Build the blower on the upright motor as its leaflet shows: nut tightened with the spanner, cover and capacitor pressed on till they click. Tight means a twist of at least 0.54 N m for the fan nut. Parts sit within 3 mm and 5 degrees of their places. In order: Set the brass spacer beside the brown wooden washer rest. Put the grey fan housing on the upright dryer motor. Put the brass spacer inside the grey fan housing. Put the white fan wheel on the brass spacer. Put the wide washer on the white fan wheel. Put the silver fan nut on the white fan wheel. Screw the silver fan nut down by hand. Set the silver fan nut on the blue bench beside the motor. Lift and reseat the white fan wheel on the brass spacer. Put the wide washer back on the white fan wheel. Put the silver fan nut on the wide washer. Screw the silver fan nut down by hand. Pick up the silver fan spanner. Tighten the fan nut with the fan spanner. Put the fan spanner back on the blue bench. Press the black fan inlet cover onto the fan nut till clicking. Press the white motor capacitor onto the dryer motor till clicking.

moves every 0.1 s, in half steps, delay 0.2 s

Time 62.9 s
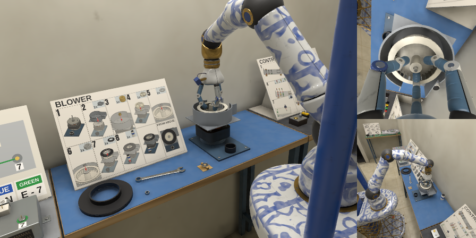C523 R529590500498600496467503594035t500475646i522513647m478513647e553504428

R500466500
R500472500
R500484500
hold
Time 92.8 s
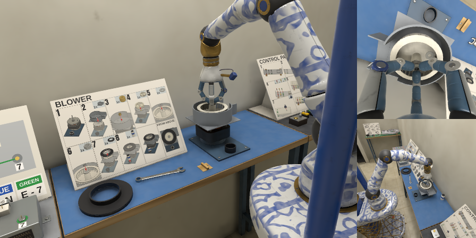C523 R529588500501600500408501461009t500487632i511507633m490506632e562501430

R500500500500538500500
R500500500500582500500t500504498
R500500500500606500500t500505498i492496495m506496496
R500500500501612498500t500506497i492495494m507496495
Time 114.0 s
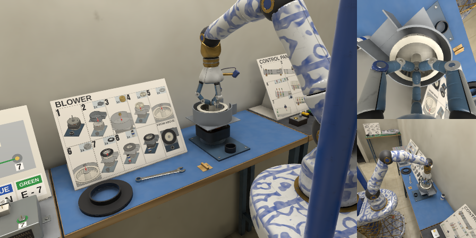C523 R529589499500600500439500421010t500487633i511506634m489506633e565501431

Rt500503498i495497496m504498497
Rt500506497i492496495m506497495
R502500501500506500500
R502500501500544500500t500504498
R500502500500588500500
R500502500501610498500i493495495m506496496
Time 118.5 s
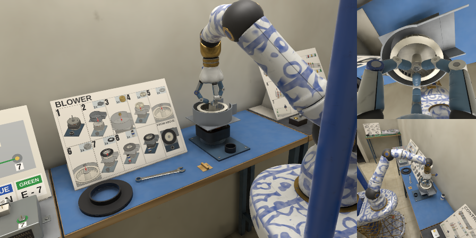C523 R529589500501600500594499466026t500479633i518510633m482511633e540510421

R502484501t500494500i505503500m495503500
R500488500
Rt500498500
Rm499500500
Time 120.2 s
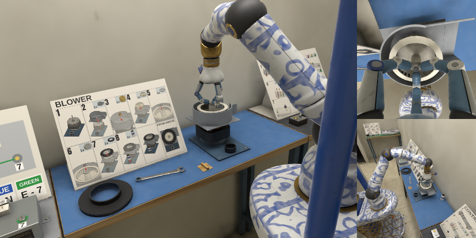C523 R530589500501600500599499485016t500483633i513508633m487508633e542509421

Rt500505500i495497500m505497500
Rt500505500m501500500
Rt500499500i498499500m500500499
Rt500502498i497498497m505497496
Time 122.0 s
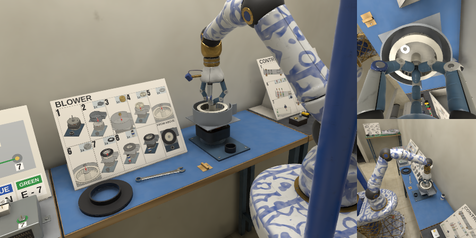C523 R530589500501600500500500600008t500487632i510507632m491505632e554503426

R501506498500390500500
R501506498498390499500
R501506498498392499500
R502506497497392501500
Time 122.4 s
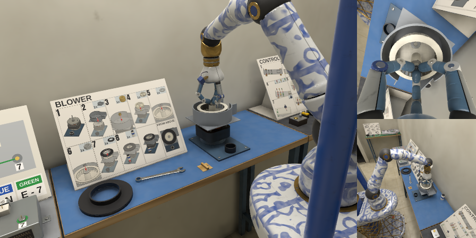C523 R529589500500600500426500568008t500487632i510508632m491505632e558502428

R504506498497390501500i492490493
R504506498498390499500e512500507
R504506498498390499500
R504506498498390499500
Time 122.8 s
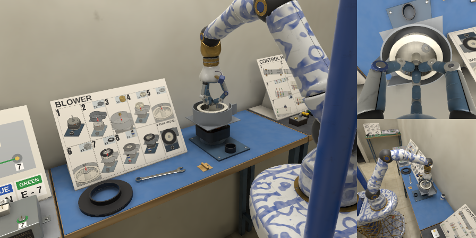C523 R529589500500600500400500502008t500487632i510508632m491505632e562501430

R506506499497390501500i492489492m508498496
R506506499499390502500
R506506499499392502500
R504506500500424500500
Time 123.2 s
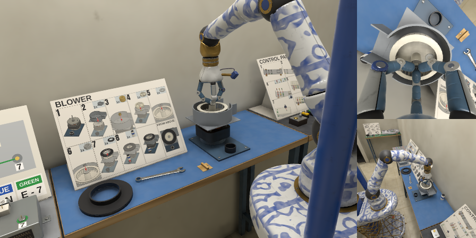C523 R529588499501600499431500428007t500487632i510507632m491505632e566501431

R504506500498468499500
hold
hold
R500500500500500500500
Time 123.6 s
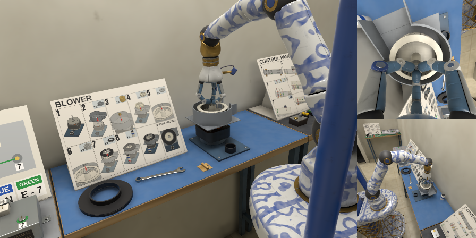C523 R529588499501600499469500405007t500487632i511506632m491505632e567501432

hold
hold
hold
Rt500504497i493494494m506499497
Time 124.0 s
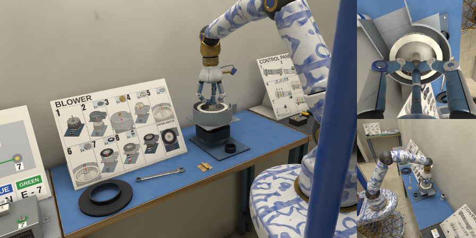C523 R529588499501600499469499405008t500486632i511505632m491505632e567501432

Rt500501499i497498498m502500499
Rt500499500i501500500m499500500
Rt500498500i501501500m499501500
Rt500497500i502501500m498501500
Rt500497500i503502500m497502500
Ri503502500m497502500
Rm496502500
R502500501500508500500i501502500m497502500
R502502501501546498500
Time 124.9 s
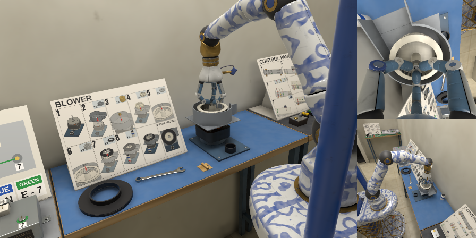C523 R529588499501600499469499405015t500483632i514507632m488507632e567501432

R504506500501588498500
R503504499500606500500
R502500501500610500500
R500500500501610498500
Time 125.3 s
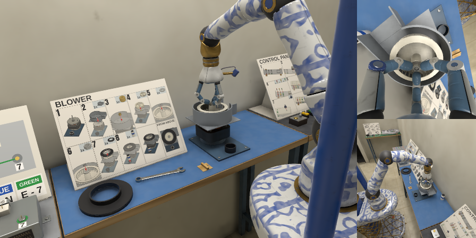C523 R530589499501600499424500435017t500483632i514508632m486508632e565501431

R500500500501610498500
R500500500500610500500
R500500500500612500500e479504489
R500500500501612498500
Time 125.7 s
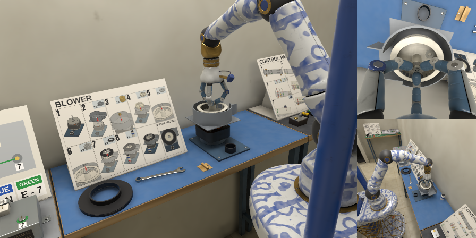C523 R530589499500600499401500512017t500483632i514509632m486509632e562501430

R500498500501610498500
R502500501501610498500
R502500501500610500500
R500500500502610501500
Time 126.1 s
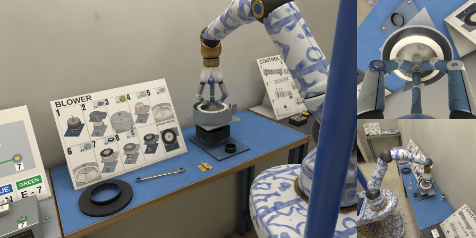C523 R530589500501600500435501576017t500483632i514509632m486509632e558502428

R500498500503610499500e475506487
R500498500501610498500
R498500499500610500500
R500500500500612500500
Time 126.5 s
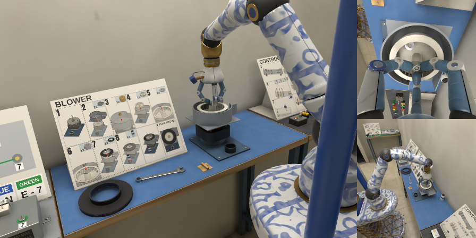C523 R530589500501600500522500597017t500483632i514509632m486509632e553503425

R501500498501610498500
R500500500503610499500
R500500500502604501500t500503500i498499500m502499500e471512489
R500500500500564500500t500505500i496498500m504498500
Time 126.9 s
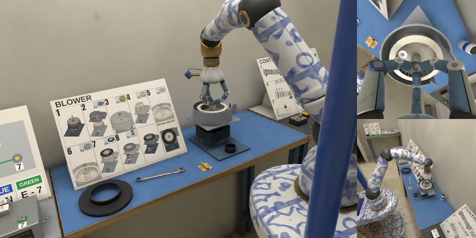C523 R529589499501600500582499557017t500483632i514509632m486509632e548505423

R499500502500522500500
R500500500t500502500i496497500m504497500
Rt500498500i496497500m502499500
Ri496497500m499500500
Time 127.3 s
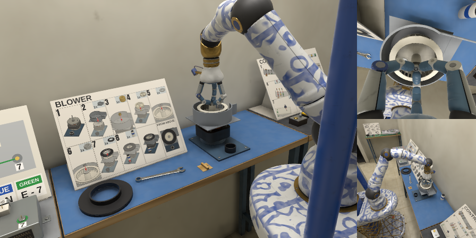C523 R529589500500600500598500521011t500487633i511507632m488507633e546506422

Rt500503499i498499498m503498498
R500500500t500506497i495498495m506496495
R500500500500492500500t500506497i494497495m508496495
R501500498500452500500i495497496m506497496
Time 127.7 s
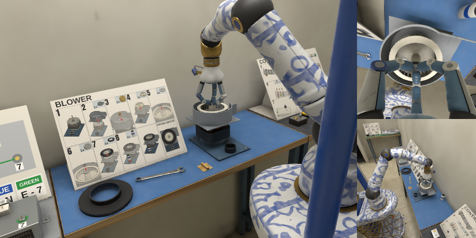C523 R530589500500600500598500521009t500486632i509505633m489506633e546506422

R501500498500410500500t500503498i497498497m505498497
R503500499498392499500i496497497
R502502501498388499500t500504498i495497497m505497497
R502502501499388502500
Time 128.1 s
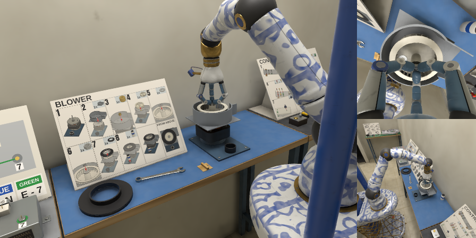C523 R529589500501600500572499570008t500487632i510506632m490506632e550504424

R503502499499388502500i494497496m505497497
R503502499500388500500t500505497i493496495m506497496e517494506
R503502499500388500500i492496495m506496496
R503502499498388499500t500506496i491495494m507496495
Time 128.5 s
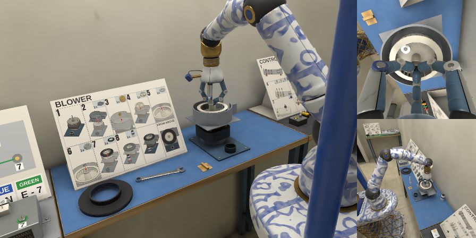C523 R529589500500600500495500600008t500487632i510506632m491506632e555502426

R503502499497388501500
R503502499497388501500i492495495
R503502499500388500500
R503502499500388500500
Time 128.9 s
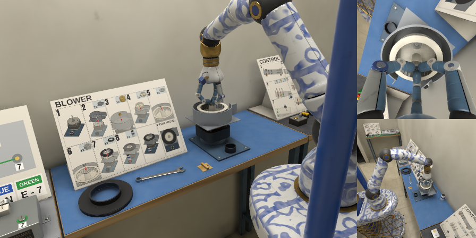C523 R529589500500600500422500562008t500488632i510506632m490506632e559501428

R503502499497388501500
R503502499497388501500
R503502499500388500500e512498507
R503502499500388500500
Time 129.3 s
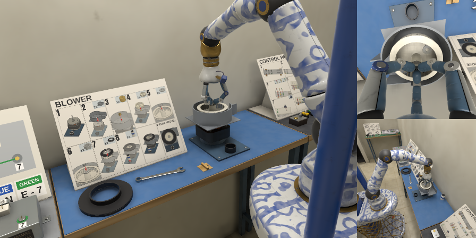C523 R529589499500600499401500483008t500488632i510506632m490507632e563501430

R503502499499388502500
R503502499497388501500
R503504499500396500500
R503504499500436500500
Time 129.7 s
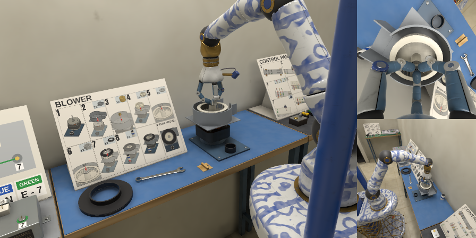C523 R529589499501600499448500415008t500488632i510506632m490507632e567501432

R503504499500476500500
hold
hold
R500500500500500500500
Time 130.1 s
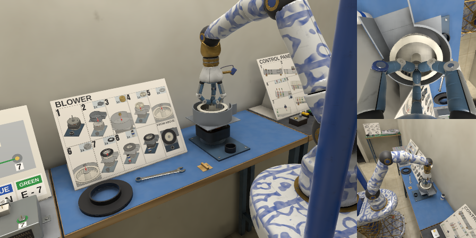C523 R529589499501600500475500403008t500488632i510506632m490506632e568500433

hold
Ri491495494m508496494
hold
Rt500505497i493496495m507497496
Rt500502499i497498498m503499498
Rt500499500i501500500m499500500
Ri501501500m499501500
Rt500498500i502501500m498501500
Rt500497500i502502500m497502500
Rt500497500i503501500
Ri503501500m497501500
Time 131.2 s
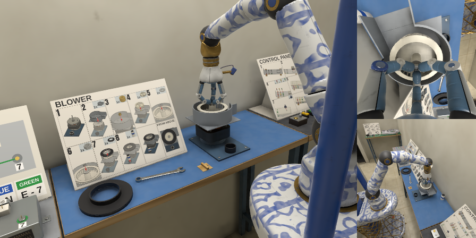C523 R529589499501600500475500403011t500486632i512507632m489508632e568500433

R500500500500504500500
R502500501500538500500t500499501m498500501
R502502501500580500500
R502502501500604500500
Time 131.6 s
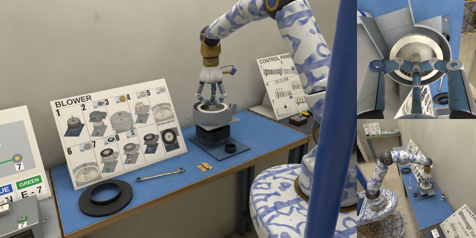C523 R529589499501600500464500407017t500484632i514508632m486508632e568500433

R502500501501610498500
R500500500501610498500
R500500500500610500500
R500500500500610500500
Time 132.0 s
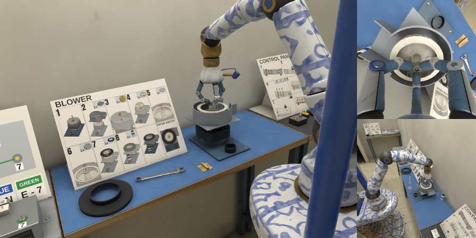C523 R530589500501600500412501452017t500483633i514508632m485508633e565501431

R502498501500612500500
R500498500501612498500e477504488
R500500500501610498500
R500500500500610500500
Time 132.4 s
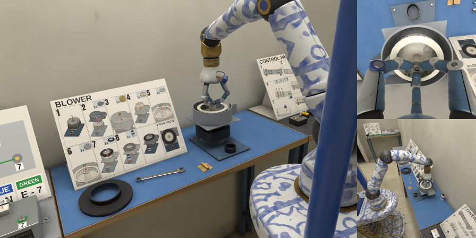C523 R530589500500600500406500534018t500483633i514508632m485508633e561501429

R503500499500610500500
R501500498501610498500
R498500499501610498500
R500498500502612501500e477506488
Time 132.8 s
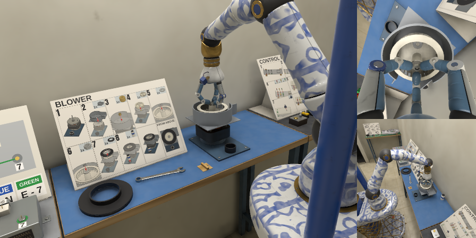C523 R530589499501600500471501596018t500483633i515508632m485508633e557502427

R502498501502610501500
R500500500501610498500
R500500500501612498500
R500500500502612501500
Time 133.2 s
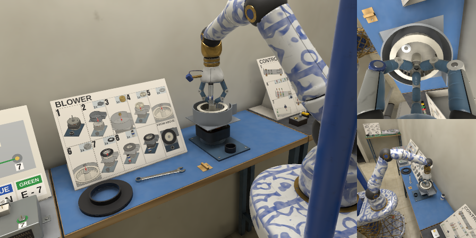C523 R530589500501600500552500586018t500483633i515508632m485508633e552504425

R500500500502606501500t500502500i499500500m502499500
R500500500500572500500t500505500i496498500m504498500
R500500500500528500500t500505500m505498500
Rt500505500i496498500m505497500
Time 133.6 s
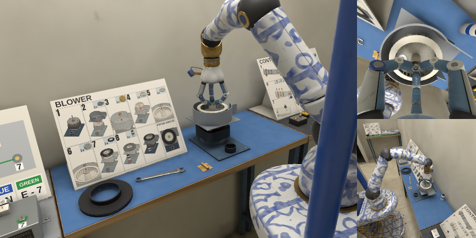C523 R530589500500600500594500533016t500484633i514508632m486508633e548505423

R502498501501500498500t500499500i496498501m505497500
Rt500501499i499500500m501499499
R500500500500500500500t500504497i497498497m504498496
R500502500t500507495i494496494m507496493
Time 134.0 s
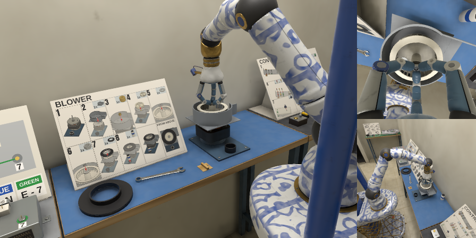C523 R530589499501600501596499527009t500486634i511506633m489506634e548505423

R500500500500496500500t500508495i492495493m509495493
R502500501500462500500i493496495e502498504
R502500501500418500500
R502500501498394499500
R502500501497388501500
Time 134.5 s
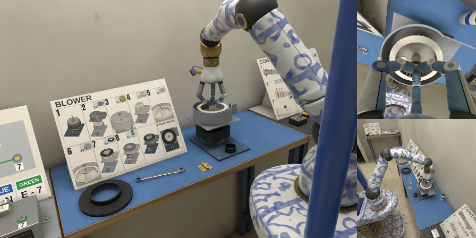C523 R529589500501600501584499555008t500487632i510506632m490506632e549504423

R503500499497388501500
R503500499499388502500
R503502499499388502500
R503502499500388500500
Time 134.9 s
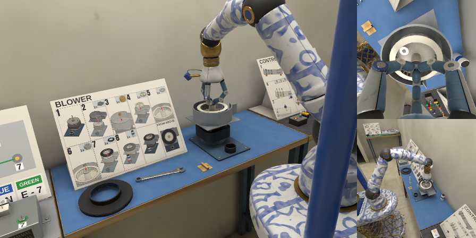C523 R529589500501600500525500597008t500487632i510506632m491506632e555502426

R503502499498388499500i492495494m507495495e514498509
R503502499497388501500
R503502499497388501500
R503502499500388500500
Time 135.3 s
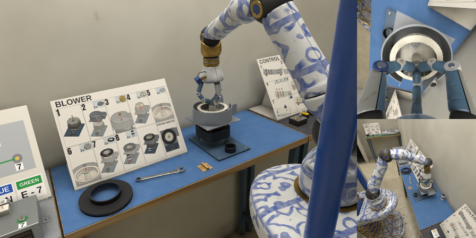C523 R529589500500600500435500576008t500488632i511506632m491506632e559501428

R503502499500388500500
R503502499497388501500
R503502499497388501500
R503502499500388500500
